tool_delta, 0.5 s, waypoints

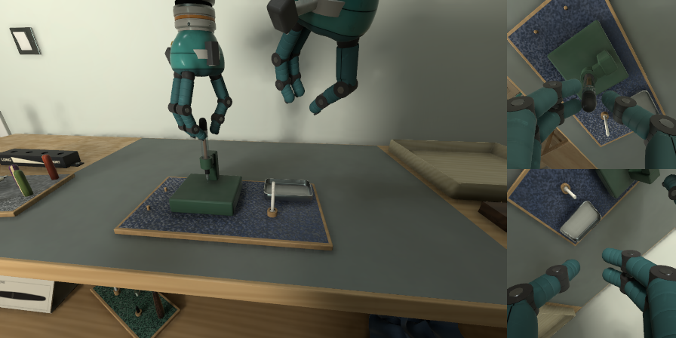R 74 37 325, -4 87 50, -68 -39 62, 22, tips 0 -21 146, 12 19 147, -12 19 147. L -86 98 385, 0 100 0, 67 0 74, 20, tips 0 19 145, 12 -18 147, -12 -17 147. Base. Head 8 25. Camera 1056, 0 42 91, 100 0 0

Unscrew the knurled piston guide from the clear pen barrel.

R500500500500500501501t500500500i500501500m500501500 L500497500500500637501t500500500i500500499m500500500 B500500500
